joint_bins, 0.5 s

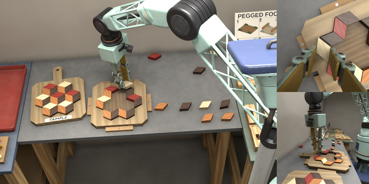R joints -46 49 75 -2 62 -13, 657 640 875, -6 -11 -99, -87 50 0, 33. Torso joints 23. Base. Camera -634 521 2285, 65 3 -76, -3 -100 -6

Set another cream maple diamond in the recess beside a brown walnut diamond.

127 130 132 128 122 129 35 128 128 128 128
